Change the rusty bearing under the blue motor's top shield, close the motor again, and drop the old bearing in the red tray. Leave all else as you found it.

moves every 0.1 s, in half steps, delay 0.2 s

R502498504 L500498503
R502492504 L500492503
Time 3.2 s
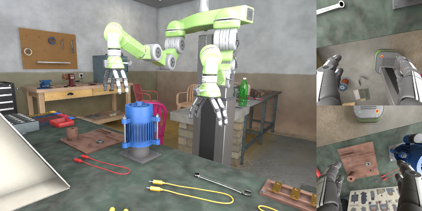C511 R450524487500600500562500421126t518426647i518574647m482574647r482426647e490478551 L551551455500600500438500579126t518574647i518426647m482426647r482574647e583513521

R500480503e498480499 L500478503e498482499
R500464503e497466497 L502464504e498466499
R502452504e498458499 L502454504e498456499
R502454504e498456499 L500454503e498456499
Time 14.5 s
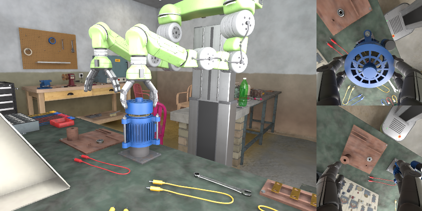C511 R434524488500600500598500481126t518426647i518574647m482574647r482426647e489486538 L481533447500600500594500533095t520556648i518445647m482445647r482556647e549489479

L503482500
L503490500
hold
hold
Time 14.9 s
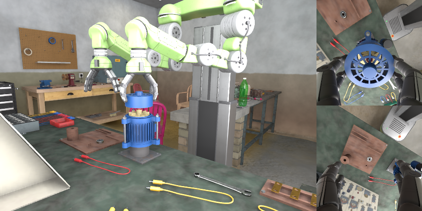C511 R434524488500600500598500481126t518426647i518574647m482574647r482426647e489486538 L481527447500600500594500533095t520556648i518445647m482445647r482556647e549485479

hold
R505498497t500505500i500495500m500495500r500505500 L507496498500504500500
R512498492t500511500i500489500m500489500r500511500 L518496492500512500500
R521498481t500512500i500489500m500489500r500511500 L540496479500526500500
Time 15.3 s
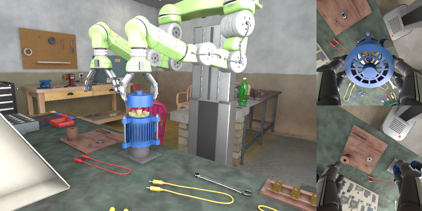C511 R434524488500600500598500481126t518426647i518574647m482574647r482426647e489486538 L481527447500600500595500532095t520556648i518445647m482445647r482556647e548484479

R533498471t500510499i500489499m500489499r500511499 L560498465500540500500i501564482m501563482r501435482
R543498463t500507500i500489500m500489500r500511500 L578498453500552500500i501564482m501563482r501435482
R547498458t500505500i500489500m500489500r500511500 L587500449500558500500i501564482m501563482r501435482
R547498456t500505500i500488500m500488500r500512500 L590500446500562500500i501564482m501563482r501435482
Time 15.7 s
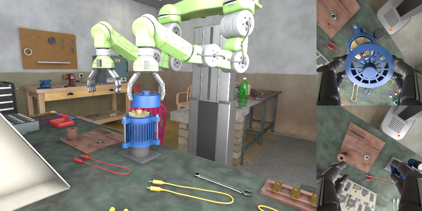C511 R439524483500600500598500481104t518440647i518560647m482560647r482440647e490487536 L490526441500600500600500509095t520556648i518445647m482445647r482556647e553486478

R547498456t500506500i500489500m500489500r500511500 L590502446501564498500i501564482m501563482r501435482
R547498456t500507500i500489500m500489500r500511500 L585520452501570498500i501564482m501563482r501435482
R545500457t500508500i500488500m500488500r500512500 L577546463498578499500i502564482m502563482r502435482
R545498457t500509500i500488500m500488500r500512500 L562570480498582499500i502564482m502563482r502435482e536552513
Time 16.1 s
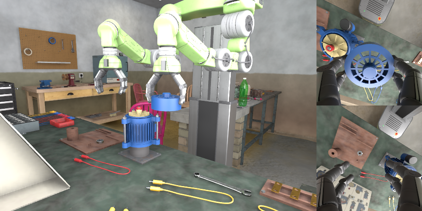C511 R449524473500600500598500481084t518447647i518546647m482546647r482454647e492487532 L509527429499600500593501463095t520556648i518445647m482445647r482556647e564490476

R547498458t500509500i500488500m500488500r500512500 L548586497498582499500i502564482m502563482r502435482
R547498458t500509500i500488500m500488500r500512500e511494475 L534596506498578499500i502564482m502563482r502435482e528554522
R544500459t500510500i500488500m500488500r500512500e511490475 L526600512498572499500i502564482m502563482r502435482e515526513
R544498459t500512500i500494500m500494500r500506500 L521600516500570500500i502564482m502563482r502435482
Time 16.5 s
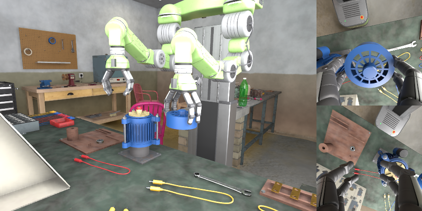C511 R459524463500600501598500481060t518457647i518533647m482533647r482467647e495488527 L521544425500600500555500416095t520556648i518445647m482445647r482556647e572502478

R545500457t500512500i500495500m500495500r500505500e512486474 L515600519499562502500t498460495i502563482m502563482r502435482
R545500457t500512500 L508592512497538500500i502563482m502563482r502435482
R545498457t500509497i500484495m500484495r500516495 L503578505i502563482m502563482r502435482
R545502457t500502500i500499500m500499500r500501500 L500558503499504502500t498460496i502563483m502563483r502436483
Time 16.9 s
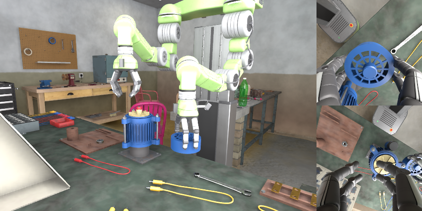C511 R469525453500600501598500481037t518471647i518524647m482524647r482476647e498485522 L525566428500600501511501401095t519556647i518445647m482445647r482556647e577512483

R543512460t500504499i500495499m500495499r500505499 L500542503i502563483m502562483r502436483
R532528472t500500501i500507502m500507502r500493502e510512479 L500522503i502562483m502562483r502436483
R522542484i500504501m500504501r500496501 L500508503t499461496i502562483m502562483r502437483
R511546494 L500502503i502562484m502562484r502437484
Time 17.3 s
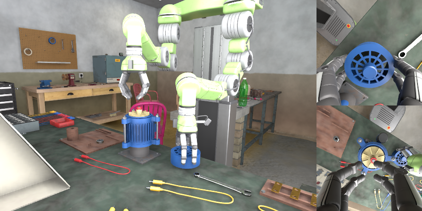C511 R478526444500600501598500481025t518478646i518518646m482518646r482482646e500485515 L525578428500600500507500400095t519557647i518445647m482445647r482556647e578518485

R503540500 Li502562484m502562484r502437484
R500526503 Li502562484m502561484r502437484
R499512504 Lt498461496i502562484m502561484r502437484
R499504504 Li502562484m502561484r502437484
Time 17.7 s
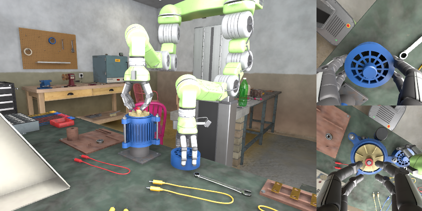C511 R480536442500600500598500481028t518478646i518522647m482522647r482478647e502490514 L525579428500600500507500400095t519557647i518445647m482445647r482556647e578518485

Li502562484m502561484r502437484
Li503562484m503561484r502437484
Li503562484m503561484r503437484
Li503562484m503561484r503437484
Li503562484m503561484r503437484
Li503562484m503561484r503437484
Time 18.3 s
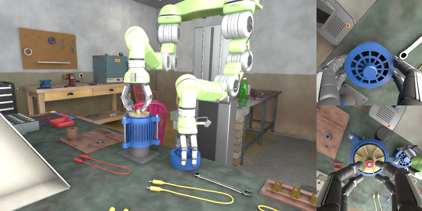C511 R480537442500600500598500481028t518478646i518522647m482522647r482478647e502492514 L525579428500600500507500400095t519557647i518445647m482445647r482556647e578518485

Li503562484m503561484r503437484
Li503562484m503561484r503437484
Li503562484m503561484r503437484
Li503562484m503561484r503437484
Li503562484m503561484r503437484
Li503562484m503561484r503437484
Li503562484m503561484r503437484
Li503562484m503561484r503437484
R502498504 L497498503i503562484m503561484r503437484
Li503562484m503561484r503437484
Li503562484m503561484r503437484
Li503562484m503561484r503437484
Li503562484m503561484r503437484
Rt500504500i500495500m500495500r500505500 Lt499480501i502533498m502533498r502466498
R502498504 Lt500499500i500500501m500500501r500500501
Ri500495500m500495500r500505500 Lt500501500i500499500m500499500r500501500
Rt500504500i500495500m500495500r500505500 Lt500501500i500499500m500499500r500501500
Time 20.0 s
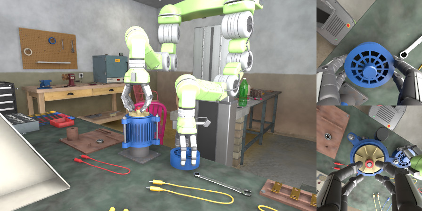C511 R480537442500600500598500481027t518478646i518521647m482521647r482479647e502492515 L525579428500600500507500400096t519557647i518445647m482445647r482556647e578518485

Rt500504500i500495500m500495500r500505500 Lt500502500i500499500m500499500r500501500
Ri500495500m500495500r500505500 Lt500502500i500498500m500498500r500502500
R500500503i500500499m500495500r500505500 Lt499509499i500491500m500491500r500509500
Rt500499500m500495500r500505500 Lt499511499i500488499m500488499r500512499
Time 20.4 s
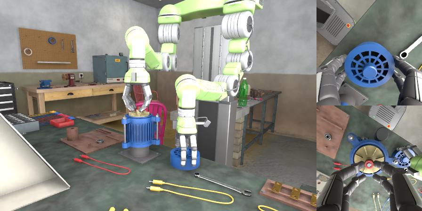C511 R480537443500600500598500481017t518483646i518516647m482515647r482485647e502492515 L525579428500600500507500400101t519559647i518442647m482442647r482559647e578518485

Rm500495500r500505500 Lt499508499i500491499m500491499r500509499
Rm500495500r500505500 Lr500502500
Rm500495500r500505500
Rt500514495i500480492m500481490r500519490 Lt500499500
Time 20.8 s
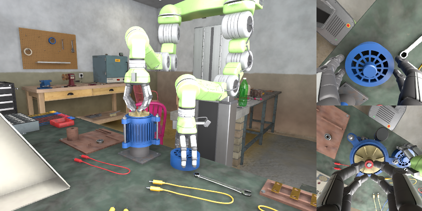C511 R480537443500600500598500481018t518483646i518517646m482509647r482491647e502492515 L525579428500600500507500400122t518570646i518432647m482432647r482570646e578518485

Rt500528485i500462477m500464473r500536473
Rt500537475i500451461m500454456r500546456
Ri500452462m500455458r500545458
hold
